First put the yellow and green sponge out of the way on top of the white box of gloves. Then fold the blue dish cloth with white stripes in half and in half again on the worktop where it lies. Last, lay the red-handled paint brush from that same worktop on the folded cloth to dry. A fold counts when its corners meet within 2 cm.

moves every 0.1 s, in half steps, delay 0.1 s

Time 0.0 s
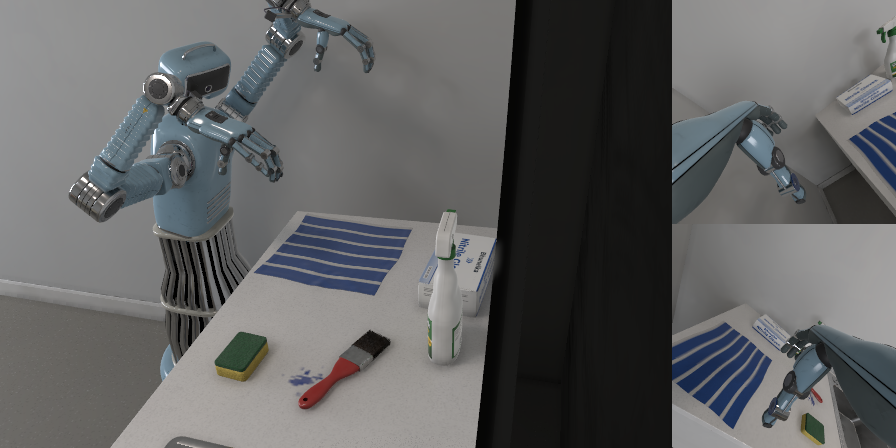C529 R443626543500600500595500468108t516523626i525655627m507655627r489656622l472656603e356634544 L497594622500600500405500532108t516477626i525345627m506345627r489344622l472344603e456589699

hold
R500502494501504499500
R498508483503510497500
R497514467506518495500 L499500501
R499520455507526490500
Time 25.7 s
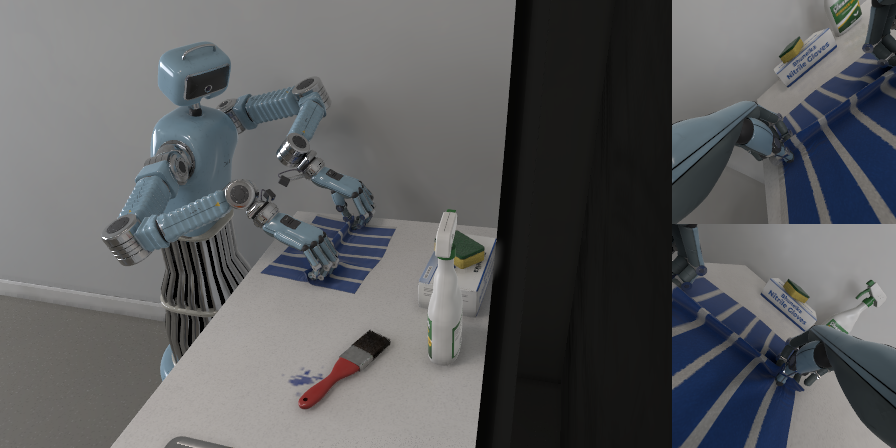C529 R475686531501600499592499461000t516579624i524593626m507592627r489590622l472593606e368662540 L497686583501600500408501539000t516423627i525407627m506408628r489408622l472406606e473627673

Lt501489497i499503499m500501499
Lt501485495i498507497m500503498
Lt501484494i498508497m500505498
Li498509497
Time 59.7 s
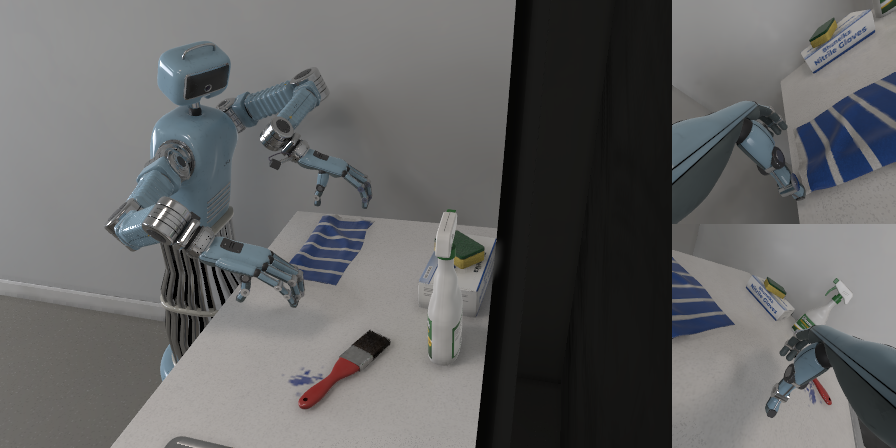C529 R452670487500600500600500494094t516534627i525644627m507644627r489645622l473648606e372652539 L490677596498600500401498517108t516474627i524348628m507348628r489347623l472345604e472621676

hold
hold
R500498500
hold
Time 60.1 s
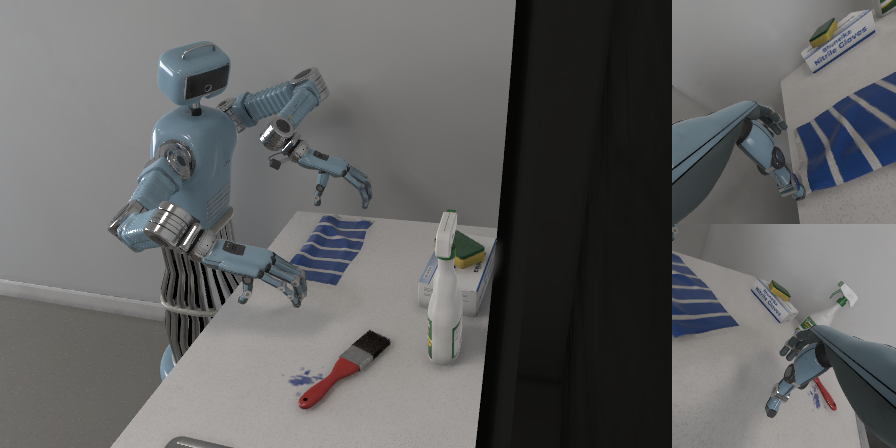C529 R453671487500600500600500497094t516534627i525644627m507644627r489645622l473648606e374653539 L490676596498600500401498517108t516474627i524348628m507348628r489347623l472345604e472621676

R500498503t500507501i500493500m500492500r500493500l500493500 L500498500500502500500t500495501i500506500m500507500r500506500l501506502
R502500511499504499500t500512501i500488500m500487500r500488500l500488500 L500496489500508500500t500492503i500511500m500511500r500511500l500514502
R505502523499506499500t500512501i500488500m500487500r500488500l500489500 L501492477501514501500t500489500i500511499m500512499r500511500l500513501
R506504536499510496500i500495500m500496500l500493499 L498488463501522501500t500486500i500511500m500512500r500511500l500511499
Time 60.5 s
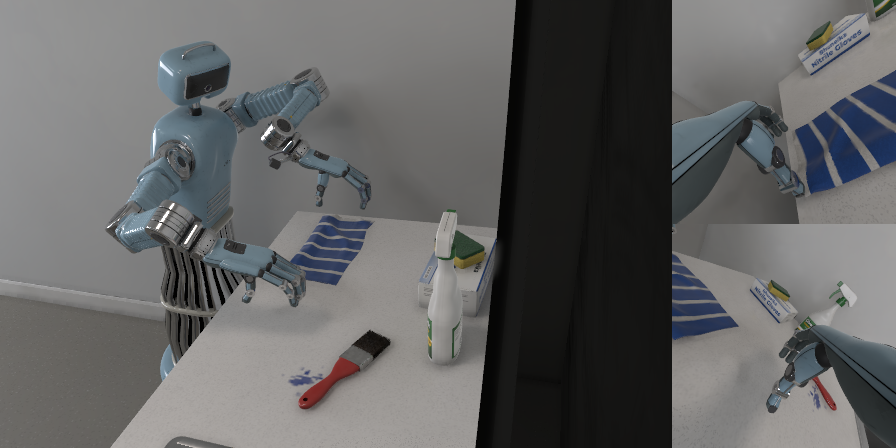C529 R453671489501600500600499495076t516542627i525635627m507635627r489636622l473638607e372654539 L490676594498600501402497521097t516469629i524356628m507356627r489355623l473356607e472621676

R507502543500512494500t500504500i500497500m500498500r500494500l500494500 L500486453500528503500i500511500m500512500r500511500l500511499
R507504545500514494500t500504500i500495500m500496500r500495500 L499488449501532504500i500512500m500512500r500511500l500504500
R510504546500514494500t500504500i500496500m500497500 L500490448503532503500i500504500m500505500r500505500l500505500
R509506547499512496500t500510500i500493500m500495500 L500494448501530501500t500497498i500505500m500504500r500505500
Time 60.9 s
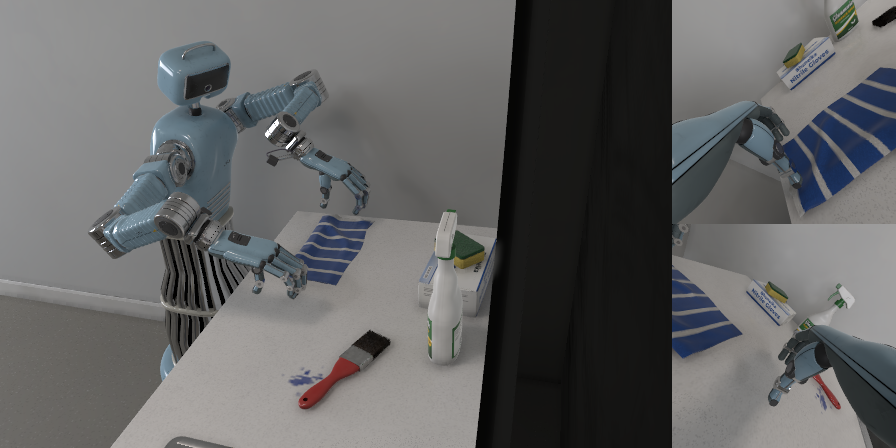C529 R455672498504600499599496485064t516549628i525629627m507629627r489629622l473631606e362657540 L490673584495600504409494541072t516459629i524370627m507371627r489369623l473367606e471622674

R509504547499512493500t500503500i500498500m500499500 L500496450501530501500t500494500
R509504547499514493500t500499500 L500500453501530501500t499500500i500502500m500501500
R509504547500514494500i500502500 L499500455500528503500t500495501i500505500m500503500
R509504547499512496500 L497502456500526503500t500496500i501500500m500501500
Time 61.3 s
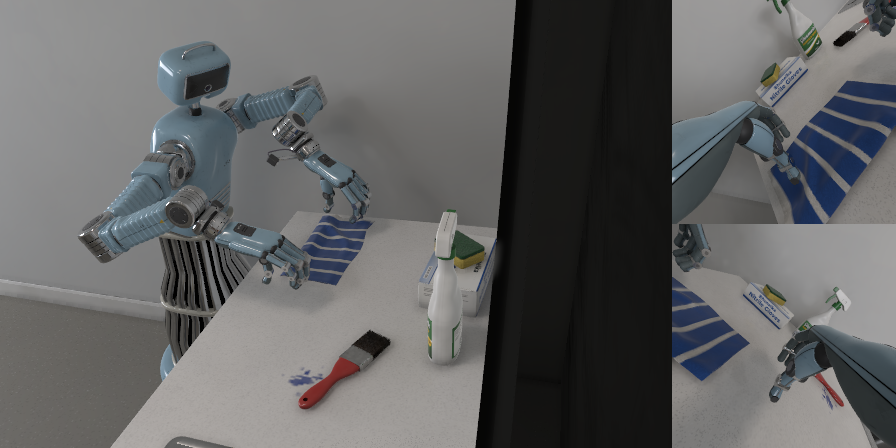C529 R458673508508600496596491475058t516553628i525626627m507627627r489628622l473631607e354660542 L490673573495600507420492560066t516455628i524372628m507373627r489372623l473369606e470625670

R509504547500512494500 L500504459500526500500t500496500m500499500
R510504548500514494500 L500508459500524500500t500497499i500498500m500499500
R511504547500514494500 L500508462501522501500t500499500i500502500m500501500
R510504546500512494500 L498508463501524501500t500495500i499505500m500503500
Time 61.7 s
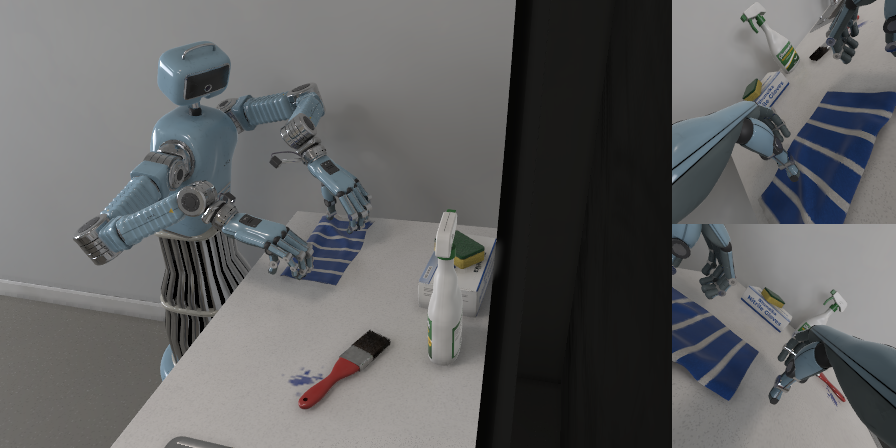C529 R460674518512599494593487465060t516551628i525627627m507628627r489628622l473631607e350662543 L489674564495599509433490574061t516450628i525373628m507373627r489372623l473369606e469629665

R509506544499512496500 L500508462501524501500t500499500i500499500m500499500
R506514538499510496500 L500508462501522501500i500498500m500499500
R505520528500508497500 L500510462501522499500m500498500
R502522517 L498512463501522499500
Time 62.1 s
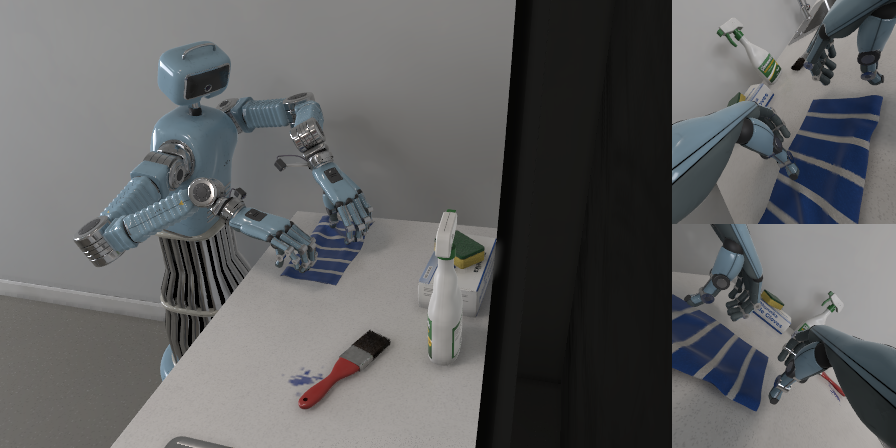C529 R462677526515599492589483457060t516551628i525627627m507628627r489628622l473631607e350663543 L489676556496599512447487584059t516449628i525373628m507373627r489372623l473369606e465633658

R501522510500502500500 L498516466500520500500
R501522504 L499524476500514500500
R501520501 L499532487500508500500
R500518500 L502532496
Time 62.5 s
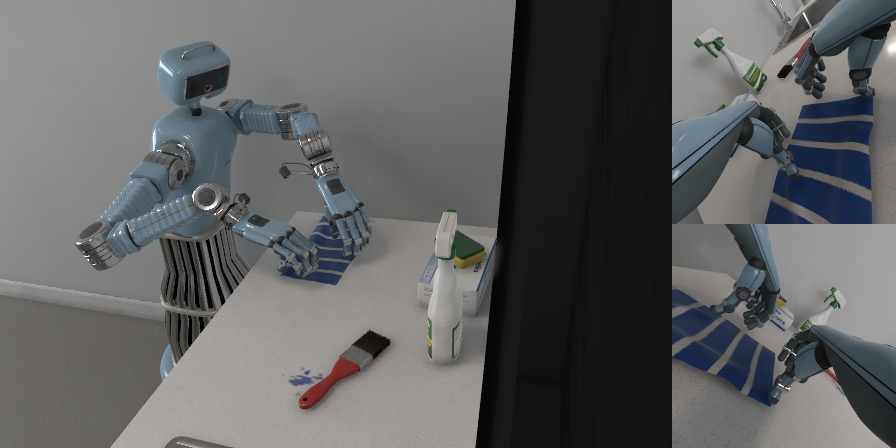C529 R462682528515599492588483455060t516551628i525627627m507628627r489628622l473631607e350666543 L489681549497599514459486590059t516449628i525373628m507373627r489372623l473369606e459637651

R499514501 L500524500
R499508501 L499512501
R499504501500500500500
hold
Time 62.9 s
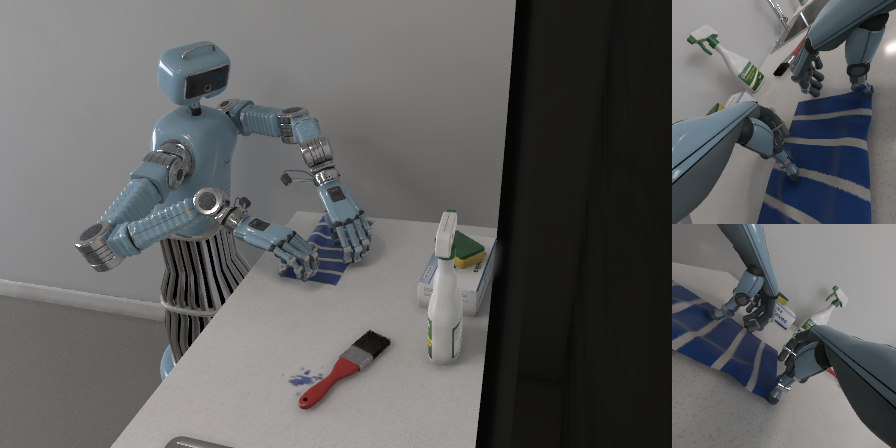C529 R462684528515598492588483456060t516551628i525627627m507628627r489628622l473631607e349667544 L489684549497599513460487590059t516449628i525373627m507373627r489372623l473369606e460640650

Li500499500
Rt500499500 L500504503
L498504513
L496504523e525490526
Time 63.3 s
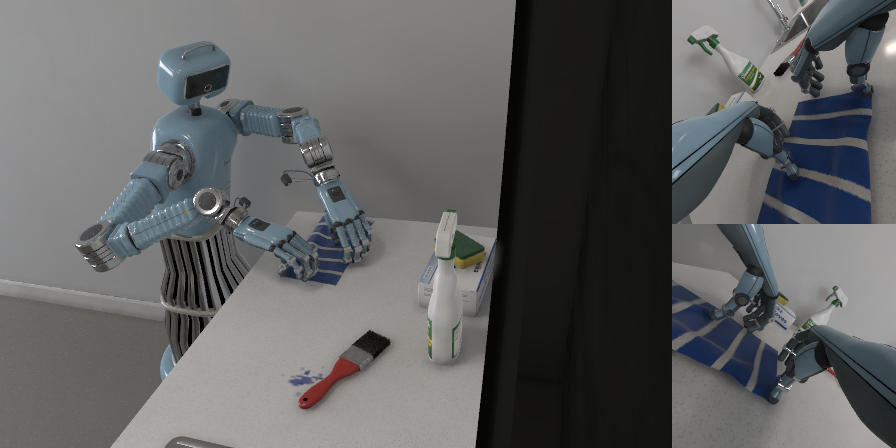C529 R462684528515598492588483456060t516551628i525627627m507628627r489628622l473631607e349668544 L489684549497599513460487591059t516449628i525373627m507373627r489372623l473369606e460640650

L496504528
L495504530i501500501
Rt500498500 L495504527
L495504524
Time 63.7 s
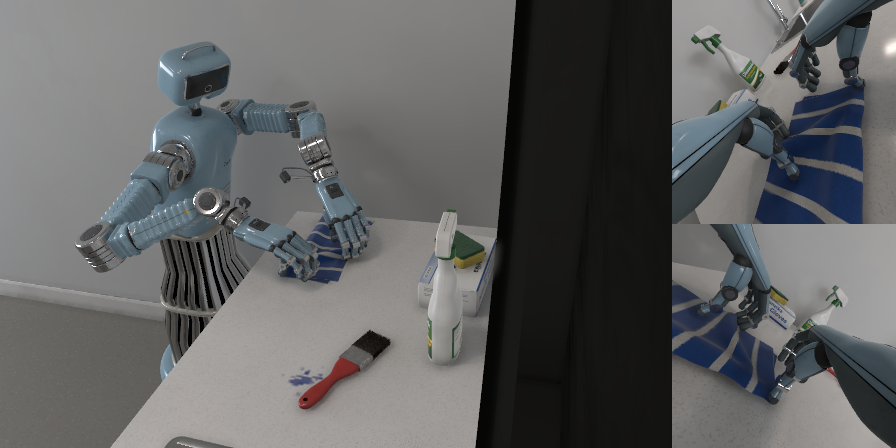C529 R462684528515598492588483456060t516551628i525627627m507628627r489628622l473631607e349668544 L488684554498599513459487591060t516449628i525372627m507373627r489372623l473369606e466639657

L498504516i500501501
Li499502501
hold
Li499502501
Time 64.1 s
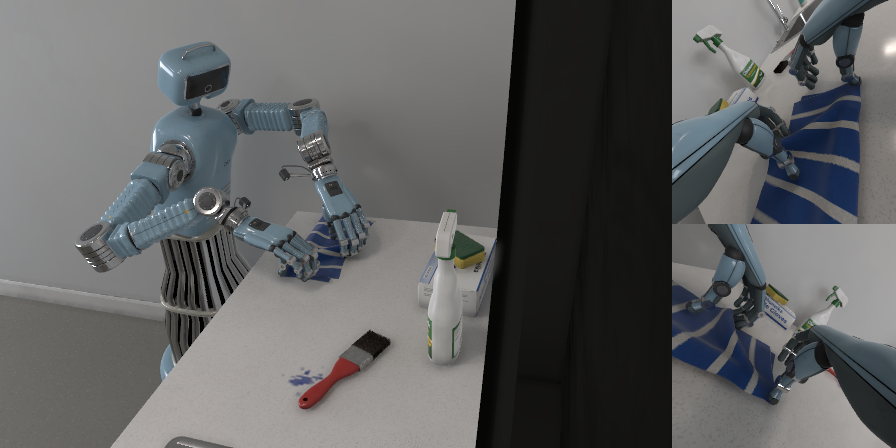C529 R462684528515598492588483456060t516551628i525627627m507628627r489628622l473631607e349668544 L488684556497599513460487591060t516449628i525372627m507373627r489372623l473369606e468638660

hold
Li500502501
Rt499492499i500506500m500506500r500506500l500506500
R503506500501498504500t499486499i500510500m500510501r500510500
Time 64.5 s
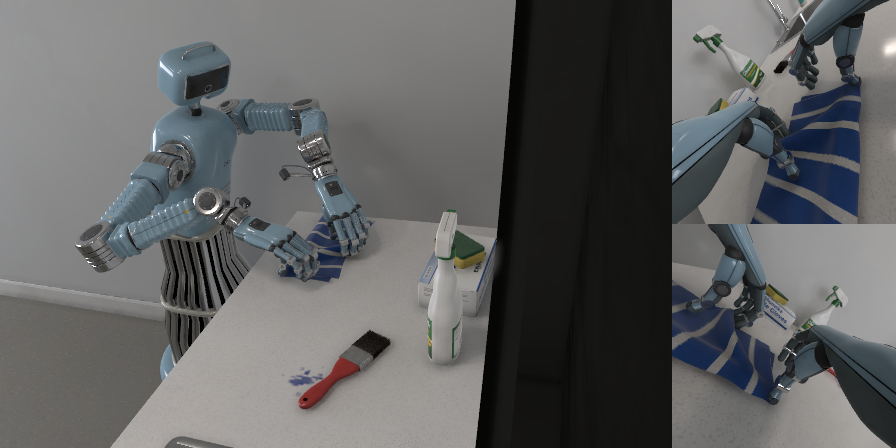C529 R462684528515598492588483456061t516551628i525627627m507628627r489628622l473631607e349668544 L488684556497599513460487591059t516449628i525373628m507373627r489372623l473369606e468638660

R507506499500496508500t500485499l500505500 Li500501500
R507508499501494510500t500487499l500505500 L500506503
R507508499501494510500
R507508499501494510500
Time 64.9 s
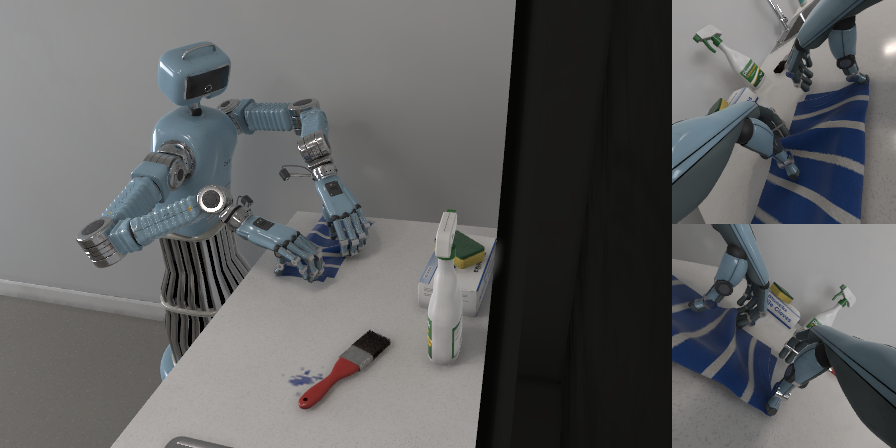C529 R463684528510599494590488459085t516536627i525637627m507637628r489638622l472639607e351664543 L488684556497599513460487591059t516449628i525373627m507373627r489372623l473369606e468638660

R507508499500496508500t500499499
R507508499500496508500t500501500
R507508499500496508500t501503500e513474496
R507508499500496508500t500504500 Li500499500
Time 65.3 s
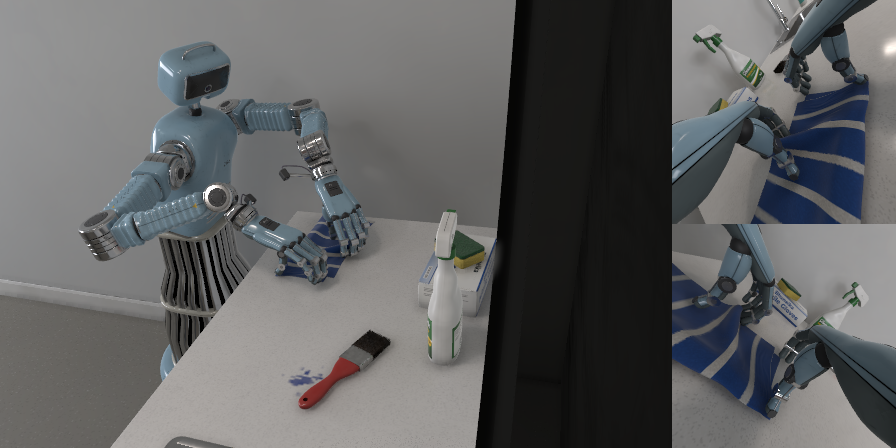C529 R465685528503600494592495461086t516534627i525637627m507637628r489638622l472641607e355659541 L488684556497599513460487591059t516449628i525374627m507373627r489372623l473369606e468638660

R503508497503498509500t500505500
R501510499504500507500t500504500
R501510499503500506500t500503500
R501510499501500504500
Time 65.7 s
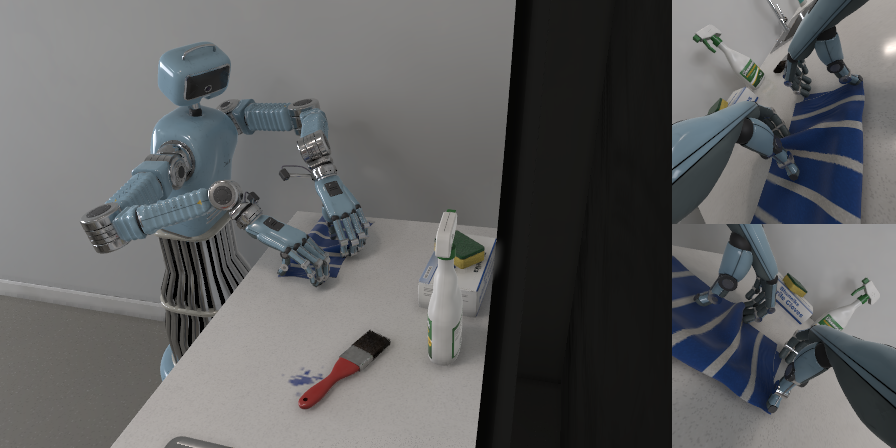C529 R465685528496600496593502463080t516541627i525637627m507637628r489638622l472641607e357654541 L487684557497599513460487591059t516449628i525373627m507373627r489372623l473369606e468638660

hold
Li500500501
hold
Rt500494499i500506501m499505499r500505500l500505500 L501504501
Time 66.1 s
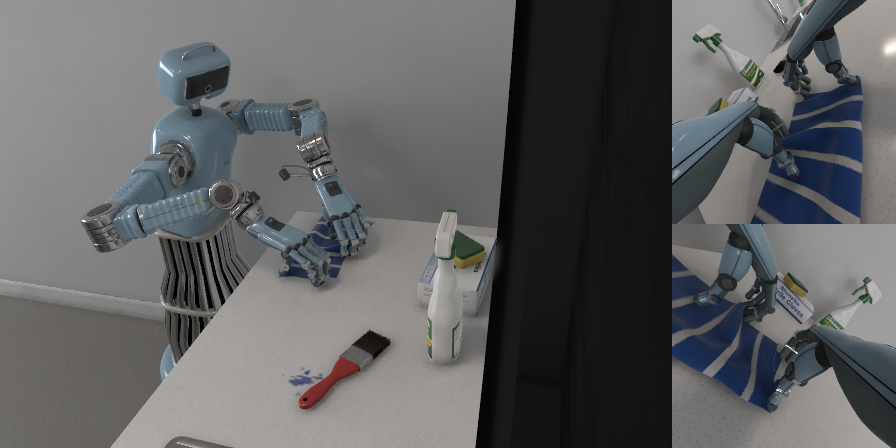C529 R465685528496600496593502463079t516542627i525637627m507637628r489638622l472641607e358653541 L487684557497599513460487591059t516449628i525373627m507373627r489372623l473369606e468638660

Rt500485500i500520500m499515498r500513500l500513498 L500498500
Rt500474496i500520500m500518499r500517500l500514496 L501488499
Rt501479496i500517498r500513500l500510496 L502480496
Rt500490498i500511498m500505501l500501499 L502474493
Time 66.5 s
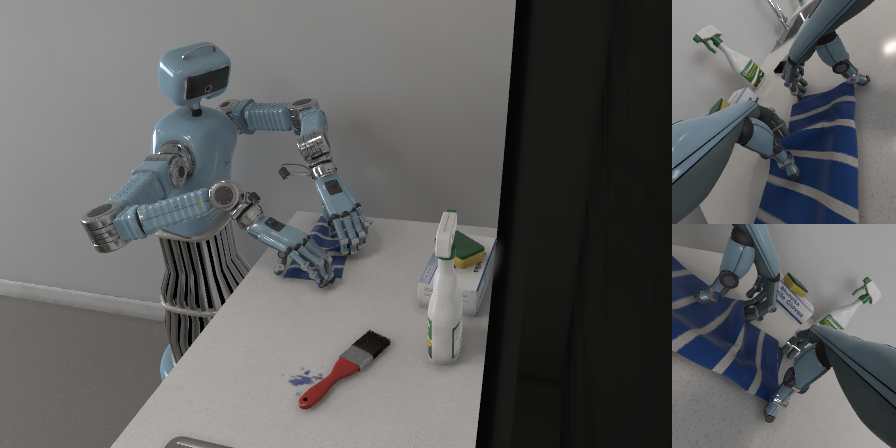C529 R466686528496600496593502463108t516524626i525656627m506653627r489653622l472655603e358654541 L488683556497599514459486590059t516449628i525373628m507373627r489372623l473369606e468638660

R500506500t500501501l500500501 L502472493
R503506500t500504502i501503500m500501501 L502472496i500500499
R504508499t500503501i500495502 L502476496
R504508499t500502500i500492502 L502480496
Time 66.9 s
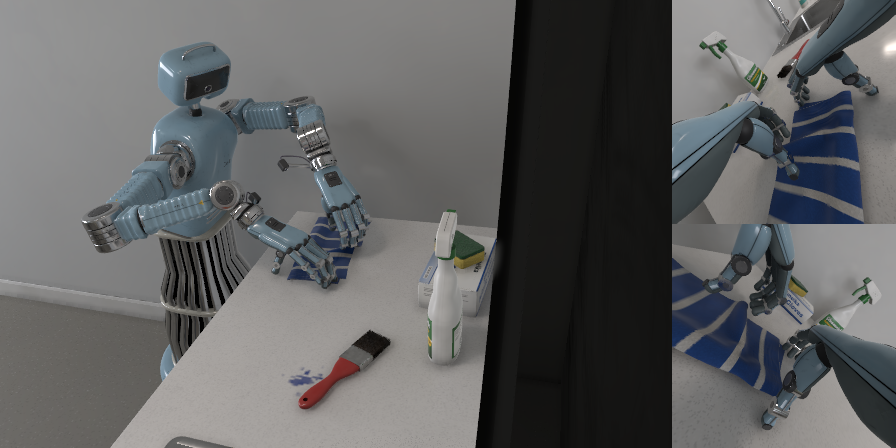C529 R466686527496600496593502463108t517521626i525664625m506654627r489656622l472655604e358653541 L488677555497599514459486590059t516449628i525373627m507373627r489372623l473369606e466635658

R506508497i500492502m501502501l500500501 L502486496
R506508497i500494501 L503490497
R506508497i500495501l501500500 L501494499
R504508499l500501499
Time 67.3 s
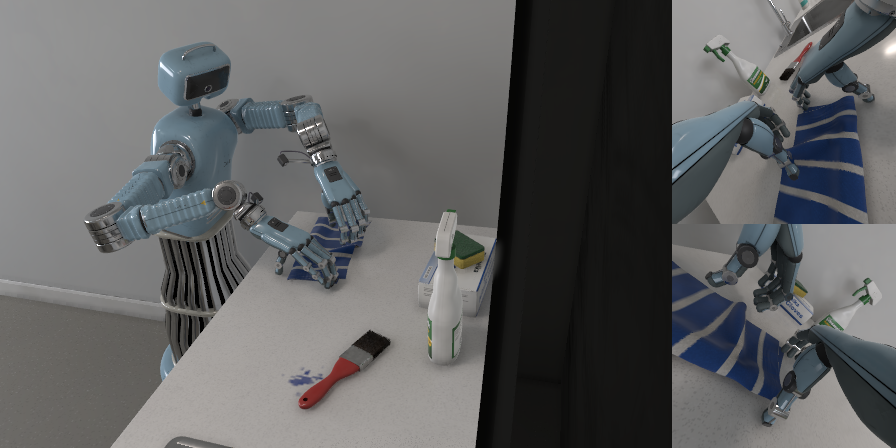C529 R468686527497600496593501463108t517524626i525656627m507655627r489656622l472654604e359653540 L488674554497599514459486590059t516449628i525373627m507373627r489372623l473369606e464634656

R504508499
R504508499
R504508499
R503508497m499501500
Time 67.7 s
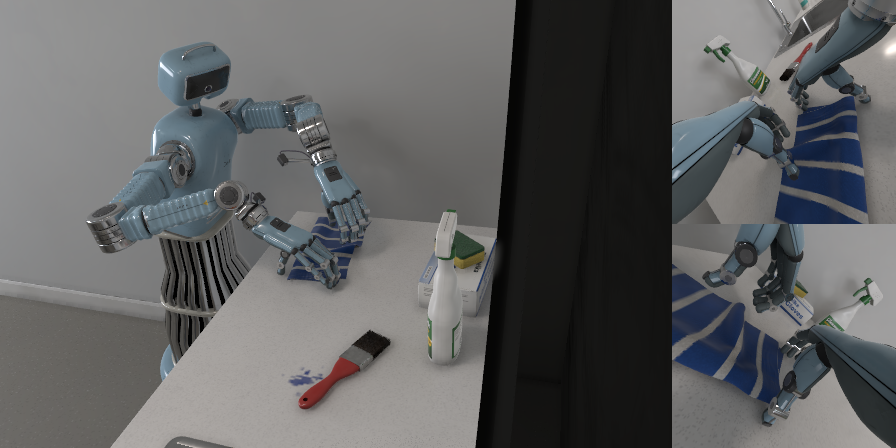C529 R469686527497600496593502463108t517524626i525654627m507656627r489656622l473654604e361654540 L488674554497599514459486590059t516449628i525373627m507373627r489372623l473369606e464634656

Ri500500501
hold
Ri500501500
hold
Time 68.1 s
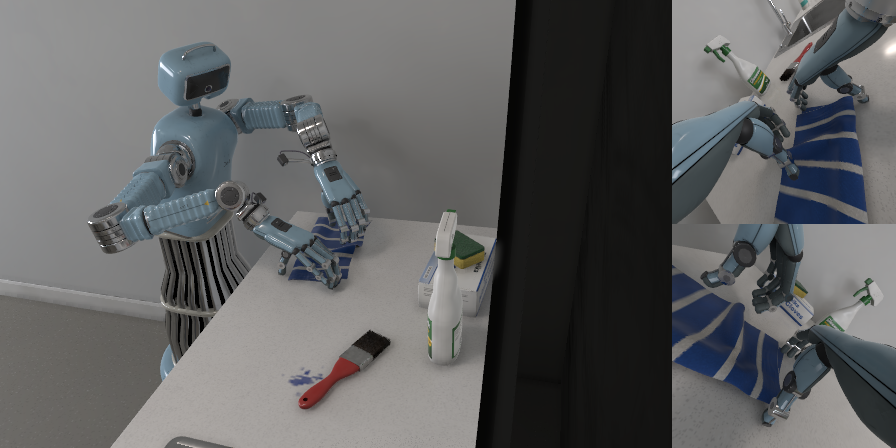C529 R469686526497600496593502463108t517524626i525655628m506656627r489656622l473654604e361654540 L488674554497599514459486590059t516449628i525373627m507373627r489372623l473369606e464634656

hold
R500504500504500510500m500499500
R501502499505500514500
R501500499505500514500
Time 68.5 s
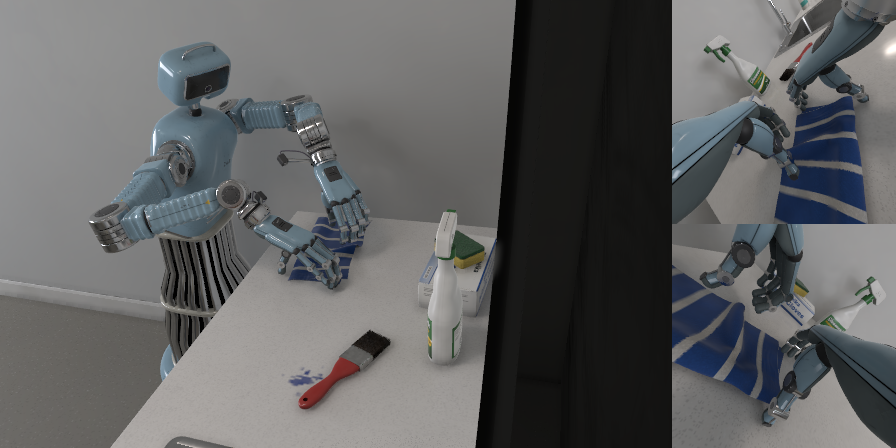C529 R469685526494600497593505463108t517524626i525655627m506657627r489656622l472654604e362653540 L488674554497599514459486590059t516449628i525373627m507373627r489372623l473369606e464634656

R500500497505498511500
R499502499504498510500i500499501
Rm501499501
hold
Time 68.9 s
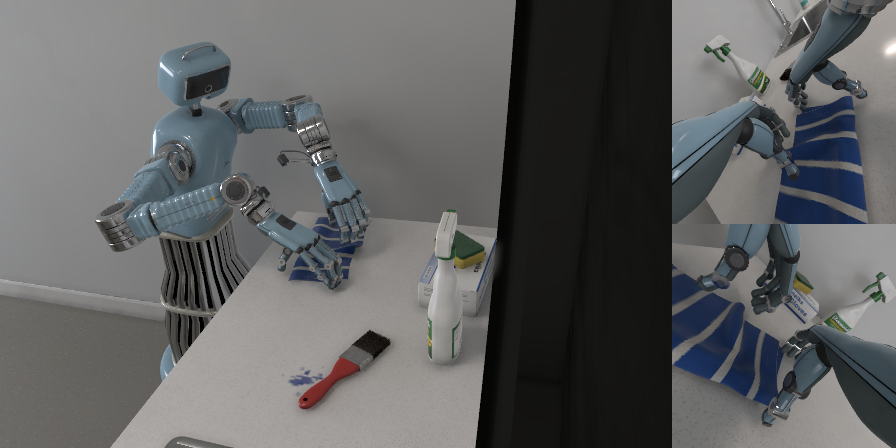C529 R470684526488599499593511464108t517524626i525656627m506656627r489656622l472655604e366653540 L488674554497599514459486590059t516449628i525373627m507373627r489372623l473369606e464634656

hold
Rt500501500m500498500
Rt500507502
hold
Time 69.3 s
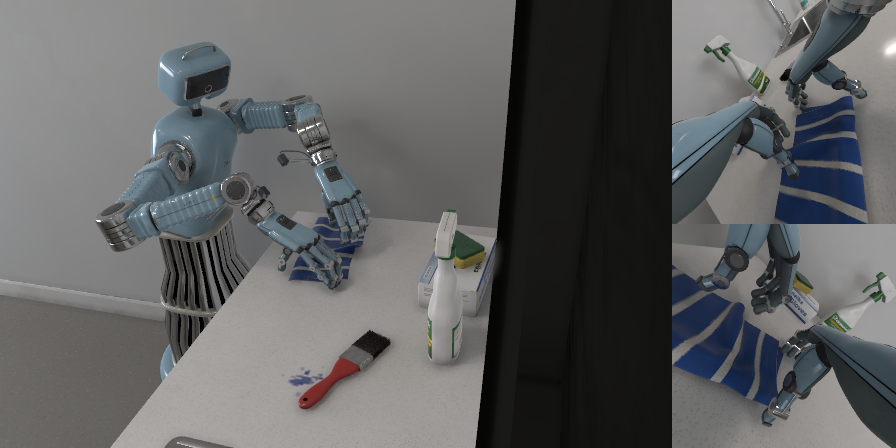C529 R470684526488599499593511464108t517524626i525656627m507655627r489656622l472655604e367653540 L488674554497599514459486590059t516449628i525373627m507373627r489372623l473369606e464634656

Rt500506502
Rt500505501
hold
hold
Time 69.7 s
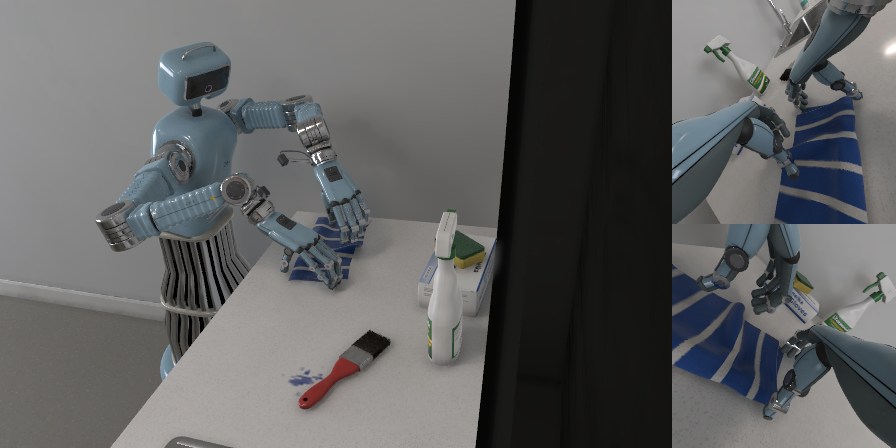C529 R470684526488599499593511464107t517532629i525656627m507654627r489656622l472655604e367653540 L488674554497599514459486590059t516449628i525373627m507373627r489372623l473369606e464634656

Rt501503501
Rt501503501
hold
Rt500502500
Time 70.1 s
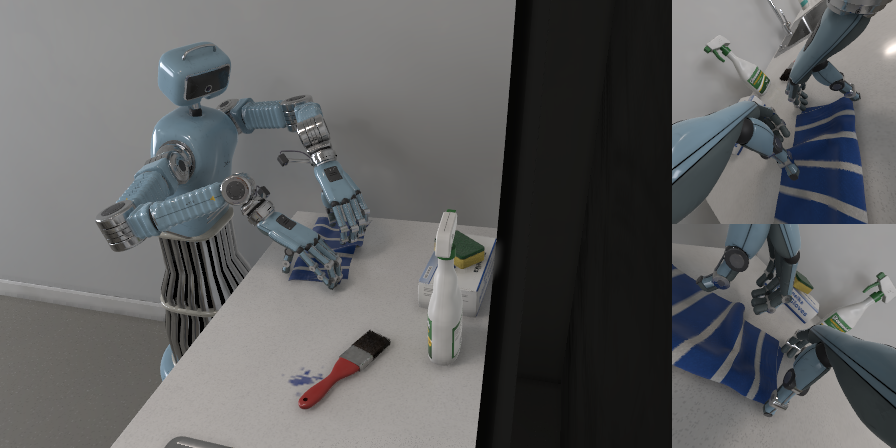C529 R470684526488599499593511464104t518535630i525656627m507655627r489656622l472655604e367653540 L488674554497599514459486590059t516449628i525373627m507373627r489372623l473369606e464634656

Rt500502500
Rt500502500
Rt500502500
Rt500502500
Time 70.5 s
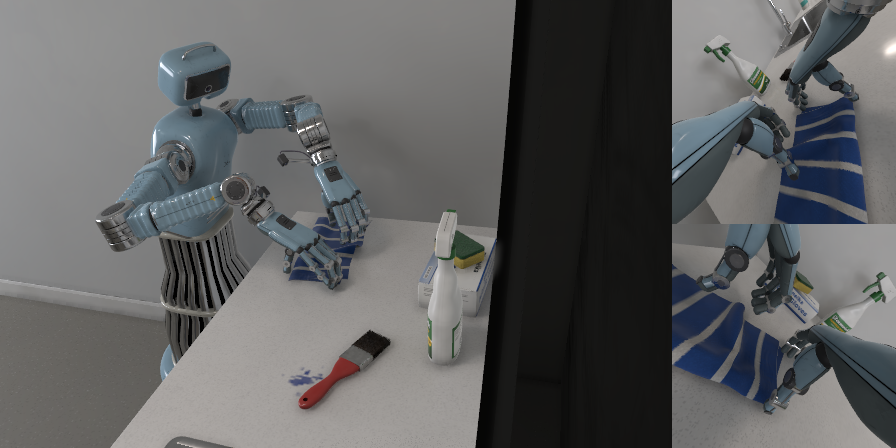C529 R470684526488599499593511464101t518537630i525656627m507655627r489656622l472655604e367653540 L488674554497599514459486590059t516449628i525373627m507373627r489372623l473369606e464634656

Rt500502500
Rt500502500
Rt500503500
hold
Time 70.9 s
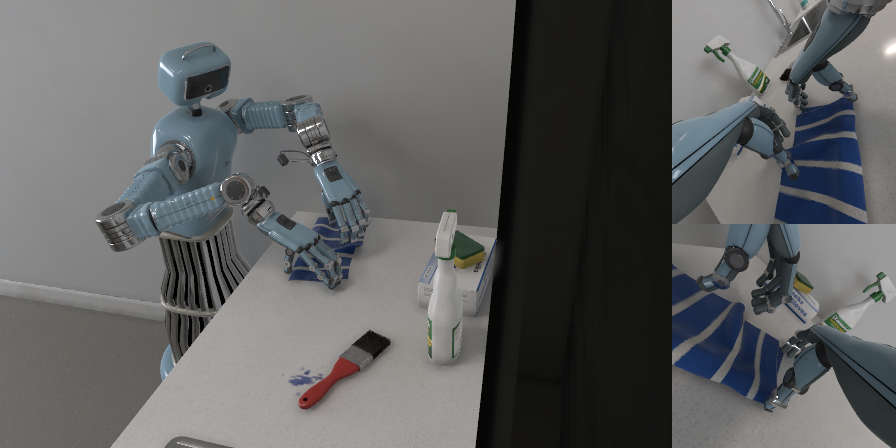C529 R470684526488599499593511464099t518540630i525656627m507654627r489656622l472655604e367653540 L488674554497599514459486590059t516449628i525373627m507373627r489372623l473369606e464634656

Rt500503501
Rt501503501
hold
hold
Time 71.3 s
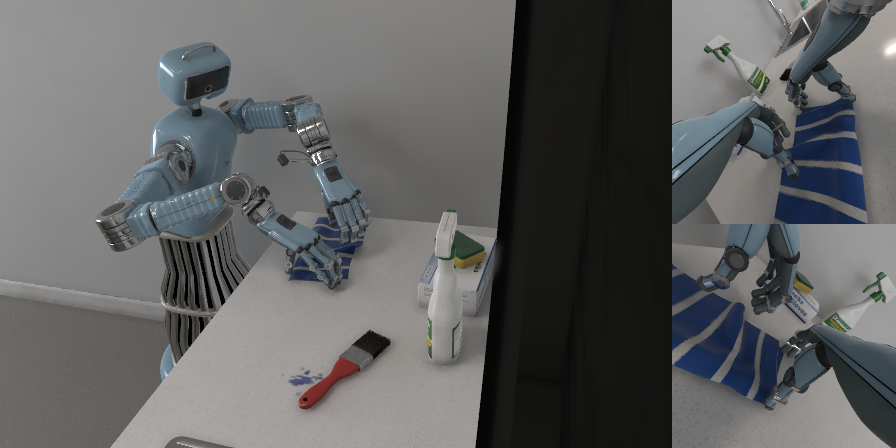C529 R470684526488599499593511464096t518543631i525656627m507654627r489656622l472655604e367653540 L488674554497599514459486590059t516449628i525373627m507373627r489372623l473369606e464634656

Rt500502500
Rt500502500
Rt500502500
Rt500502500
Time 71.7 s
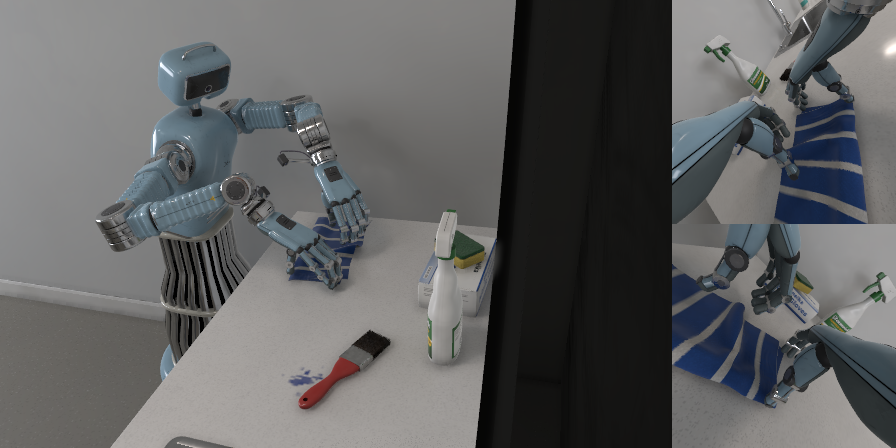C529 R470684526488599499593511464093t519545631i525656627m507654627r489656622l472655604e367653540 L488674554497599514459486590059t516449628i525373627m507373627r489372623l473369606e464634656

Rt500502500
Rt500502500
Rt500502500
Rt500502500
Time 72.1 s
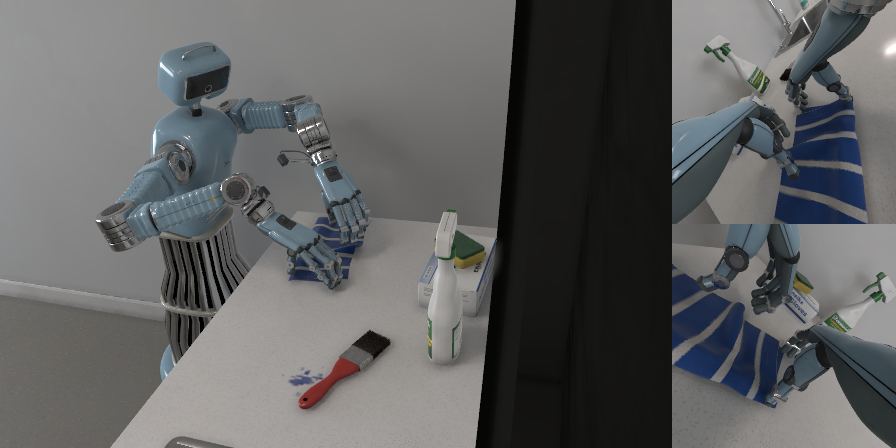C529 R470684526488599499593511464091t519548631i525656627m507654627r489656622l472655604e367653540 L488674554497599514459486590059t516449628i525373627m507373627r489372623l473369606e464634656

Rt500502500
Rt500502500
Rt500502500
Rt500502500
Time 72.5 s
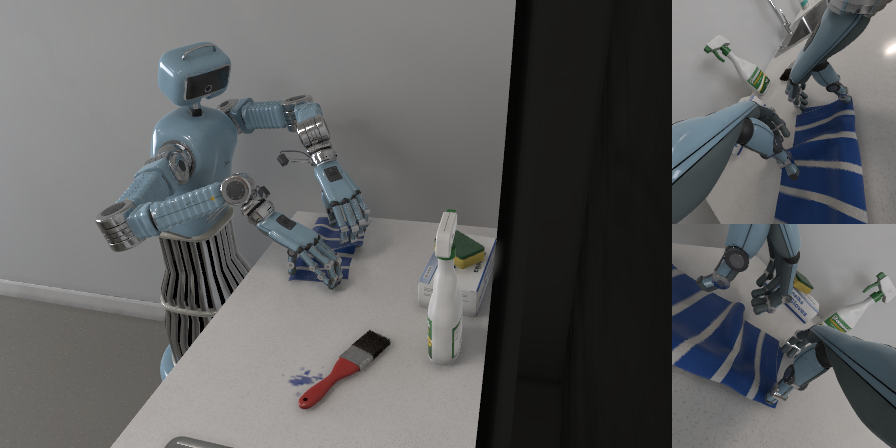C529 R470684526488599499593511464089t519550631i525656627m507654627r489656622l472655604e367653540 L488674554497599514459486590059t516449628i525373627m507373627r489372623l473369606e464634656

R497508500500500503500t500502500
R497510500499500499500
R496512501499500496500t500502500
R496514501499500496500
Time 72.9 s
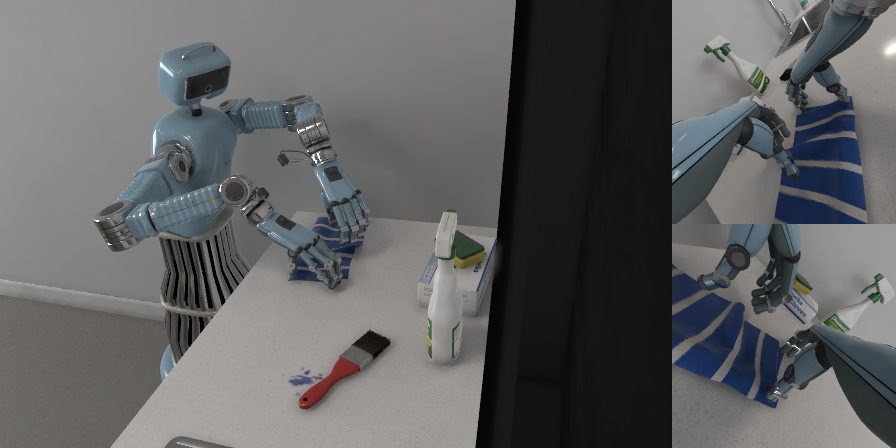C529 R469684526490600498593508464087t519552631i525655627m507654627r489656622l472655604e366653540 L488674554497599514459486590059t516449628i525373627m507373627r489372623l473369606e464634656

R496514501499500496500t501502500
hold
Rt501502500
Rt501502500
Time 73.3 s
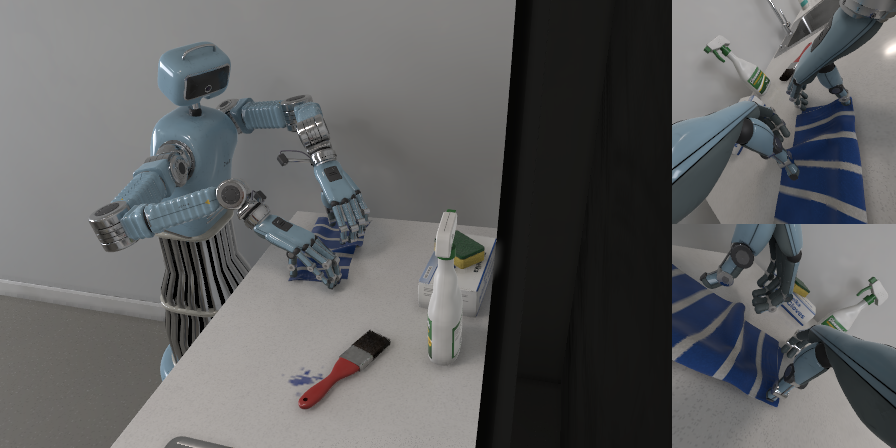C529 R469685526494600497593505464085t519553631i525655628m507654627r489656622l472655604e363653540 L488674554497599514459486590059t516449628i525373627m507373627r489372623l473369606e464634656

hold
Rt498483499m500501500
R497512500t497465494
R497514500499500499500t496461492
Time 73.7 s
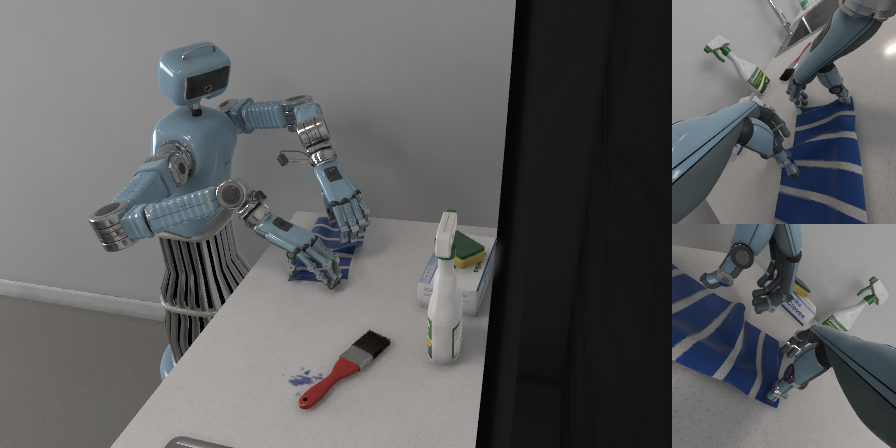C529 R469685526494600497593505464092t518547631i525655627m507654627r489656622l472655604e363653540 L488674554497599514459486590059t516449628i525373627m507373627r489372623l473369606e464634656

R497514500t498472492
R497514500500502500500t499492497i501500500m500501500l500501499
Rt500502500
Rt500506502
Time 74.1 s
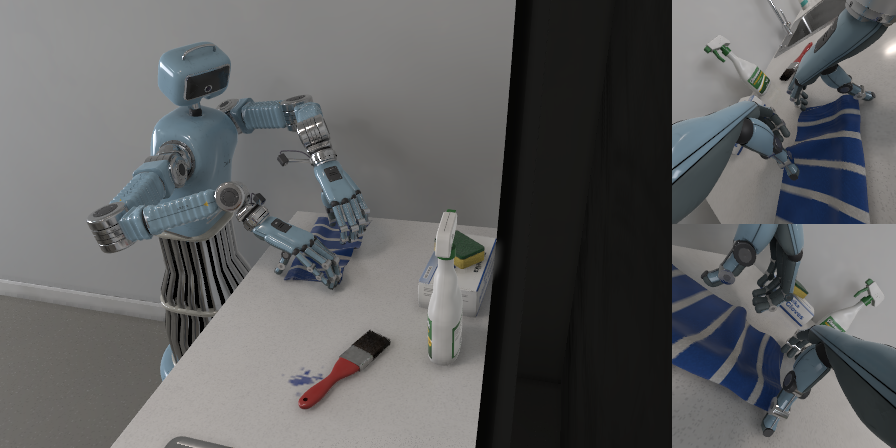C529 R469686526497600496593501464108t516516624i525656627m507655627r489656622l473654604e361654540 L488674554497599514459486590059t516449628i525373627m507373627r489372623l473369606e464634656

R499510499501500504500
R497512500500500503500i500499501
Rt500500499i500498501
Rt500499500
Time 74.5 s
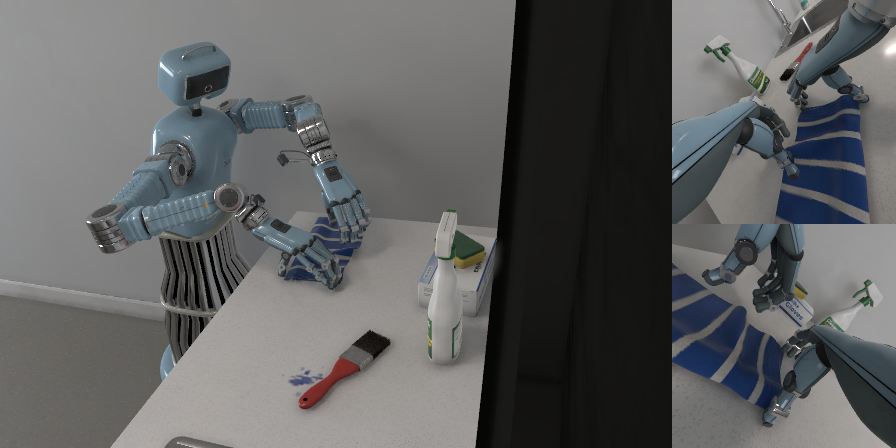C529 R469686526498600495593500464108t516524627i525656627m507655627r489656622l473654605e360654540 L488674554497599514459486590059t516449628i525373627m507373627r489372623l473369606e464634656

R500510500503500503500m499500501
Rt500499500
R497510500i500498501
hold
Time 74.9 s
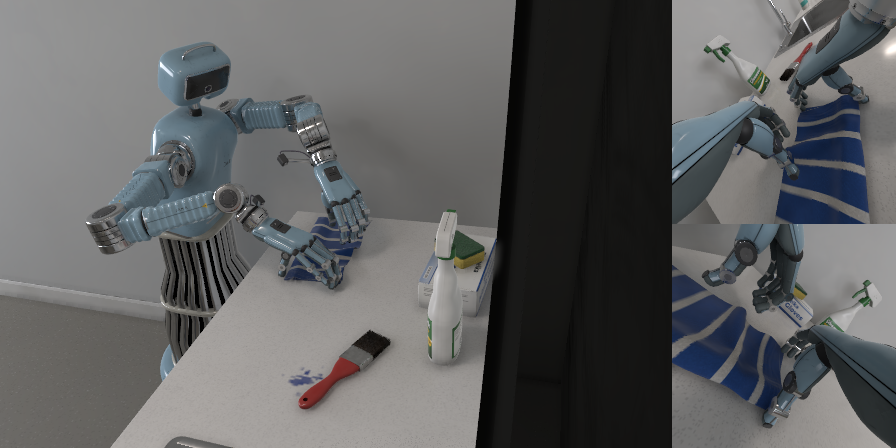C529 R469686526499600495593499464108t516523627i525655627m506655627r489656622l473654605e360654540 L488674554497599514459486590059t516449628i525373627m507373627r489372623l473369606e464634656

hold
R497512500m500500501
R497512500500500503500
Re500496500
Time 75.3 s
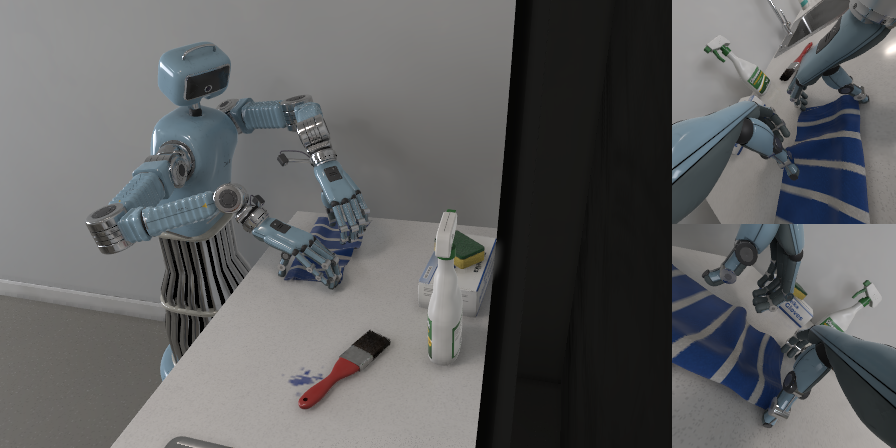C529 R469686526499600495593499464108t516523626i525655627m506655627r489656622l473654605e360654540 L488674554497599514459486590059t516449628i525373627m507373627r489372623l473369606e464634656

hold
hold
hold
Ri500498501
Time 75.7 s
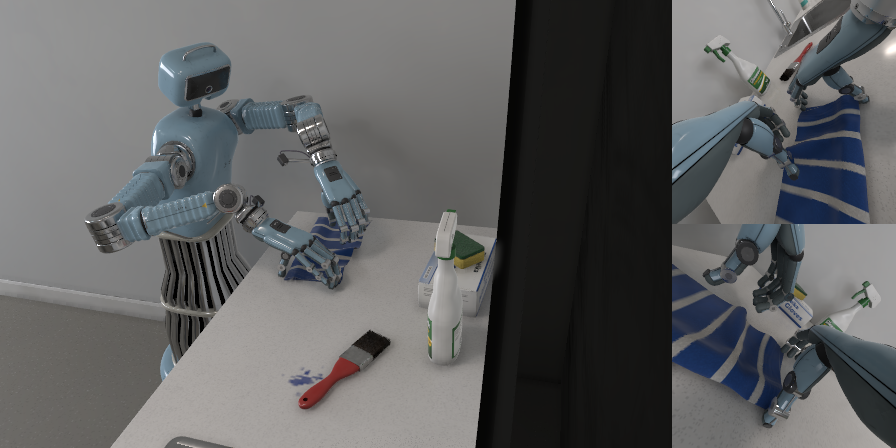C529 R469686526499600494593499464108t516523626i525655627m506655628r489656622l473654605e360654540 L488674554497599514459486590059t516449628i525373627m507373627r489372623l473369606e464634656

Rm501500500
Rt501500499
R497508500
R494494497
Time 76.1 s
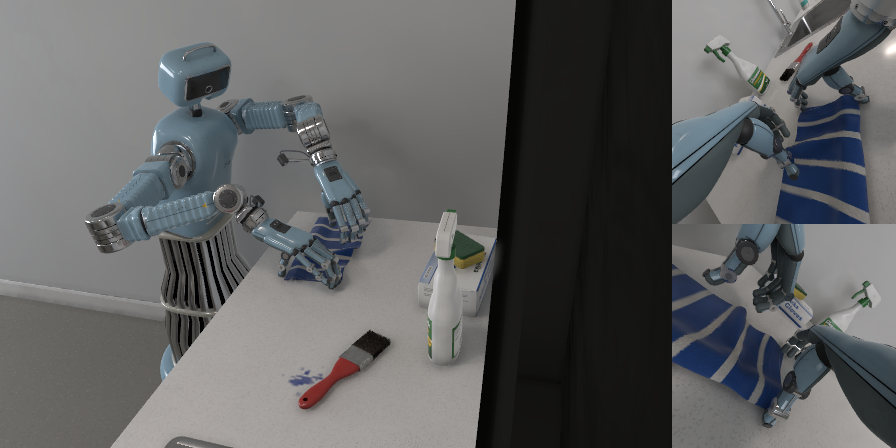C529 R469686526499600495593499464108t516524626i525655627m507656627r489656622l473654604e360654540 L488674554497599514459486590059t516449628i525373627m507373627r489372623l473369606e464634656

R496480493503498503500
R495468486501490501500t499496500i500499501
R493464481501482501500i500501500m499500500
R494474479503476500500
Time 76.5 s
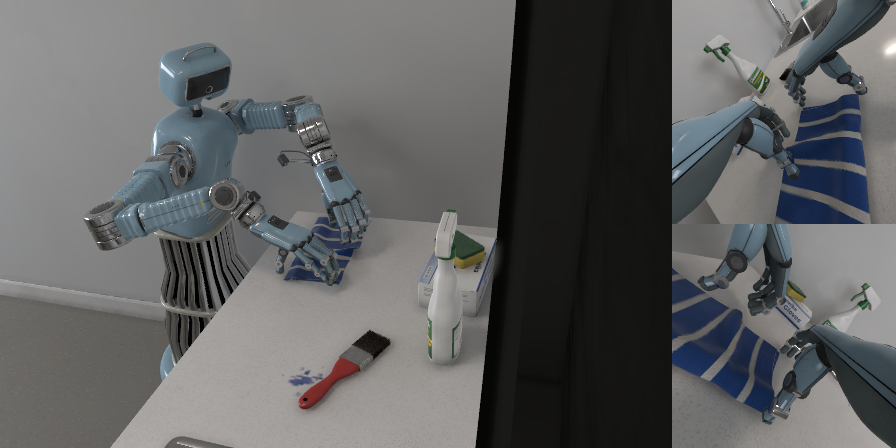C529 R468682524498600496595501469108t517524627i525654628m507656627r489656622l473654604e360652540 L488674554497599514459486590059t516449628i525373627m507373627r489372623l473369606e464634656

R494482479501474499500i500501499
R494484479501472499500
R495484480503472500500
R495486480503474500500
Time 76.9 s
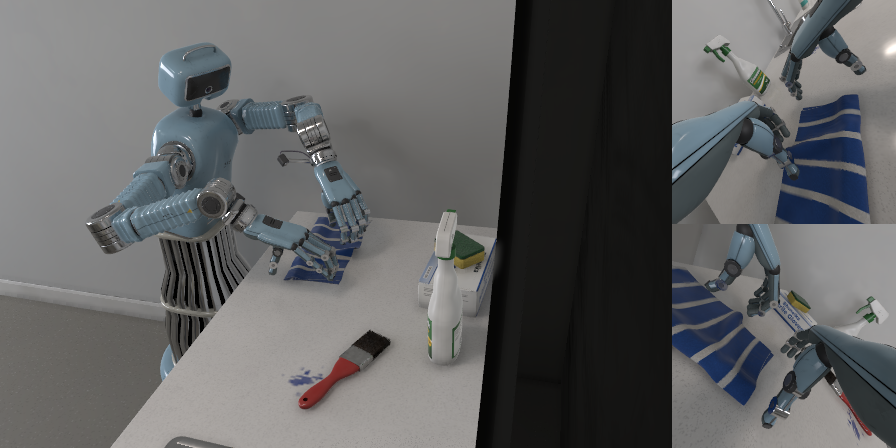C529 R467677519499600497599501489108t516522627i525655627m506656627r489656622l473654604e361654540 L488674554497599514459486590059t516449628i525373627m507373627r489372623l473369606e464634656

R495486477501474499500
R494484479501474499500
R495486480501474501500
R496488484501478501500
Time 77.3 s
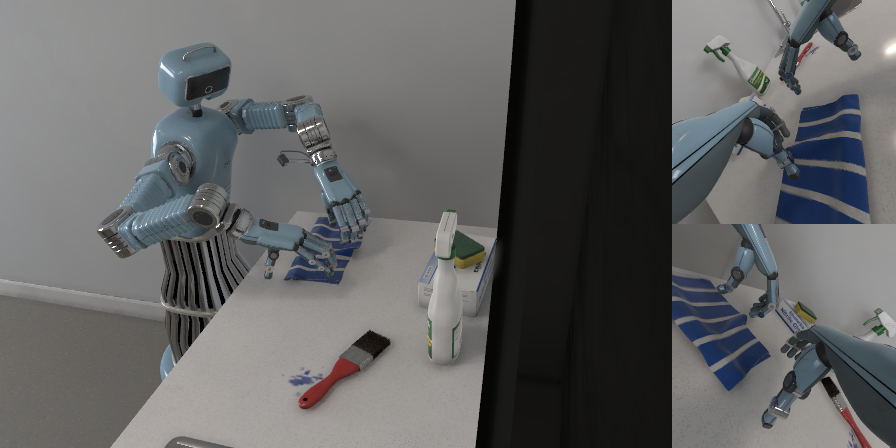C529 R466674514500600500600500509108t516522627i525655627m506656627r489656622l473654604e367656539 L488674554497599514459486590059t516449628i525373627m507373627r489372623l473369606e464634656

R498490489500484500500
R497494494500492500500
hold
hold
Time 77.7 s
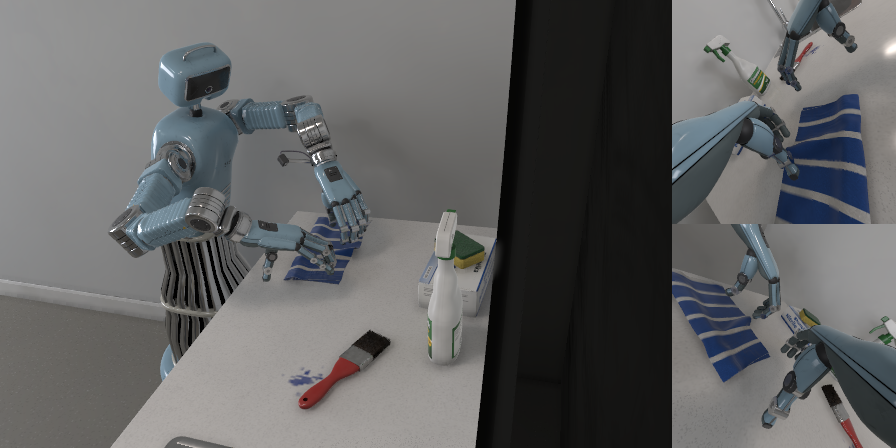C529 R465673512500600500598500520108t516522627i525655627m506656627r489656622l473654604e373656539 L488674554497599514459486590059t516449628i525373627m507373627r489372623l473369606e464634656

hold
hold
hold
hold
